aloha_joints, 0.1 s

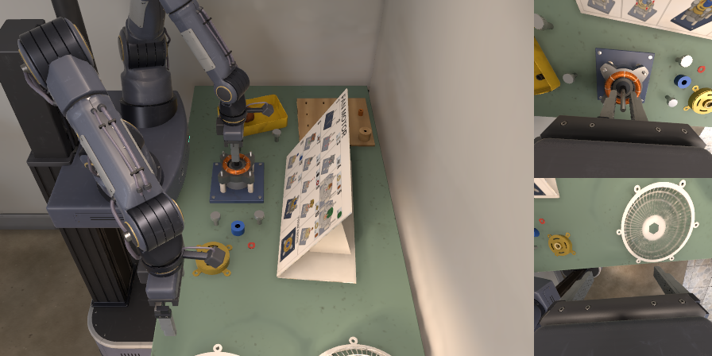R joints 21 1 -37 101 -11 62 -53, 231 -542 256, 0 0 -100, 0 -100 0, 110. L joints -67 48 -33 118 16 34 26, 314 -20 120, 0 0 -100, -1 -100 0, 23. Torso joints 580. Base. Camera 402 -1026 1086, 0 69 -73, 100 0 0
[-1.169, 0.840, -0.568, 2.055, 0.277, 0.593, 0.460, 0.21, 0.361, 0.020, -0.642, 1.759, -0.199, 1.078, -0.932, 1.00, 0.580, 0.000, 0.000, 0.000]

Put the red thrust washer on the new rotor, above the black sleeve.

[-1.257, 0.754, -0.653, 2.031, 0.251, 0.727, 0.482, 0.21, 0.360, 0.019, -0.641, 1.758, -0.200, 1.079, -0.931, 1.00, 0.580, 0.000, 0.000, 0.000]
